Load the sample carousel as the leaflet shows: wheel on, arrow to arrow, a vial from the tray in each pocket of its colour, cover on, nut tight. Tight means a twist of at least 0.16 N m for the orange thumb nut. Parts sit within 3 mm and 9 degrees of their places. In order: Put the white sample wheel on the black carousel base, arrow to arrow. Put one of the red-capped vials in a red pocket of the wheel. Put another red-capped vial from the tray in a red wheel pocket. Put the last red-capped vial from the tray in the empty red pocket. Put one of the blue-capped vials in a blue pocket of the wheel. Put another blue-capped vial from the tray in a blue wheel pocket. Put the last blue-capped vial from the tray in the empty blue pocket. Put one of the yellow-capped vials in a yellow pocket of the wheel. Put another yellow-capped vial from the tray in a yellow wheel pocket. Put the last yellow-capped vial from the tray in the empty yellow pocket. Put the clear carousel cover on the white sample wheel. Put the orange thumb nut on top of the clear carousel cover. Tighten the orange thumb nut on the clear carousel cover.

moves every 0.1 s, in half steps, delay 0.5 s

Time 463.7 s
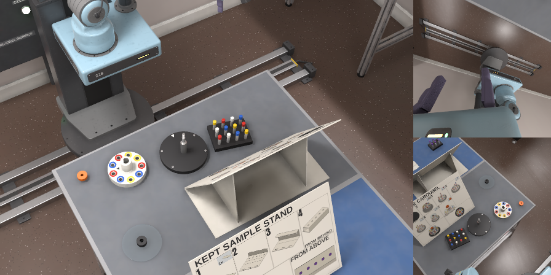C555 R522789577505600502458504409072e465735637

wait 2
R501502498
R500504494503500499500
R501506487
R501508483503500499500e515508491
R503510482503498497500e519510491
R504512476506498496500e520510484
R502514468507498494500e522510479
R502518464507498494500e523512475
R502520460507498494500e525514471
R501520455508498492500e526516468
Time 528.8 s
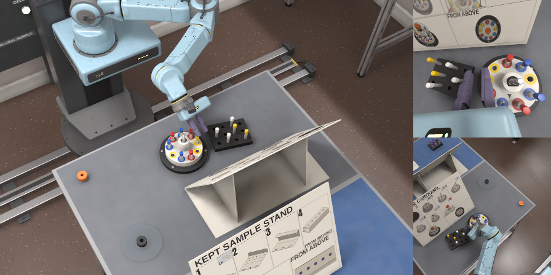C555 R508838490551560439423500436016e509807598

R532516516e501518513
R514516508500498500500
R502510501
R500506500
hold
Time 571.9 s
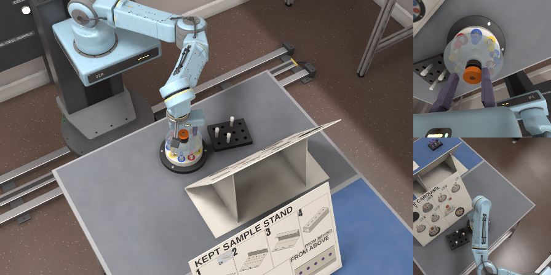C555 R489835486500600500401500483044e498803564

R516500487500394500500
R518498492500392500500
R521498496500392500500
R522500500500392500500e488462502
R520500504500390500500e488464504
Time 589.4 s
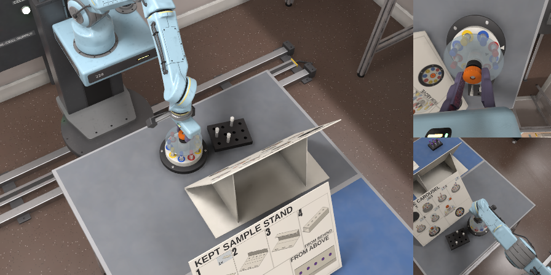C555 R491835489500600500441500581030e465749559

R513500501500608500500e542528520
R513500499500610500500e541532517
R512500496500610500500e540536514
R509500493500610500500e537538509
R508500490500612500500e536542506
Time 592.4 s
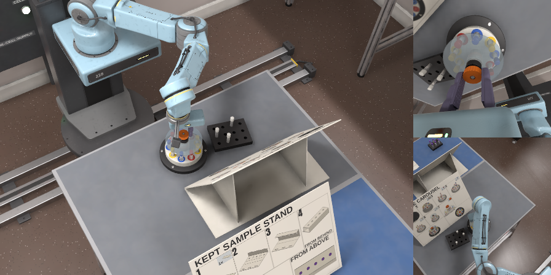C555 R489835486500600500402500482031e498804564

R501502507500548500500
R501502507500542500500
R500502504500530500500
R501502503502518501500
R500502500502510501500
hold
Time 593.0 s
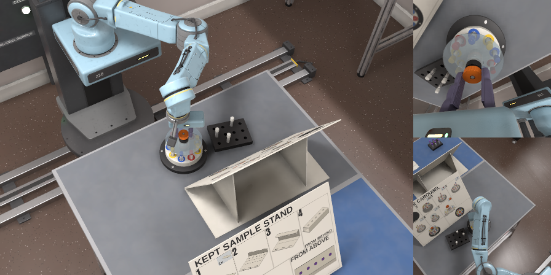C555 R489835487500600499400500499030e499806565

R500502500500504500500
hold
R500502500500504500515
R500502500500504500514
hold
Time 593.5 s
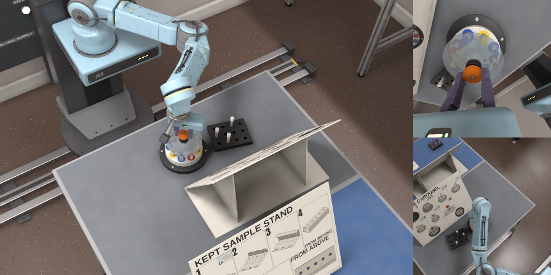C555 R489835488500600500402500520030e499808565

hold
R500498500
R496488500
R492474503498498499528
R490448504491492501500
R491428505481484503500
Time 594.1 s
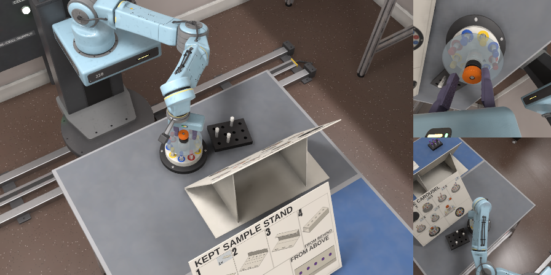C555 R489836488500600500402500522044e499809565

R487432510464470504500e519502543
R483448515448456504500e529540560
R482456516440448499500e527550559
R482458516440448494500e522540557
R485462515444452490500e515528543
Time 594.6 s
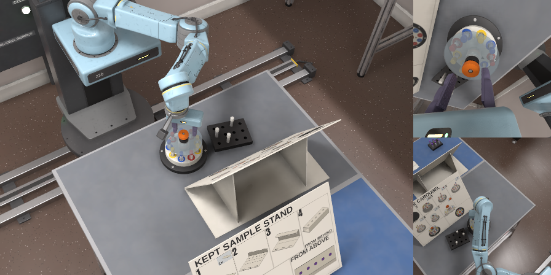C555 R488830488500600497402500520054e499804566

R489462515450456486500
R490466513459464485500
R494478510469472487500
R495484507480480490500
R498490504488488493500
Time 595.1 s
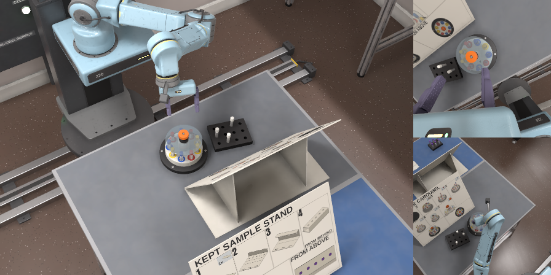C555 R484814492511588453402501479072e505811580

R499496502
hold
R500500500
hold
hold
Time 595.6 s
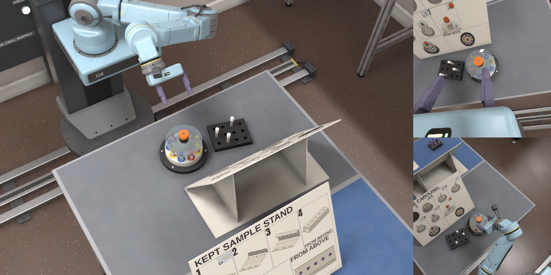C555 R481806495539564434414500449072e507810586

hold
hold
hold
hold
hold
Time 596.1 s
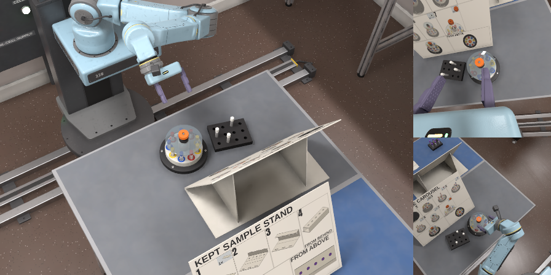C555 R481806495542561433415500447072e507810586

hold
hold
hold
hold
hold
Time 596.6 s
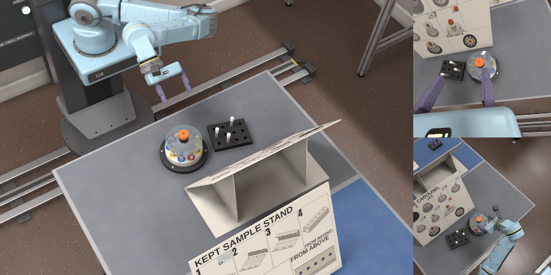C555 R481806495541562433415500447072e507810586

done
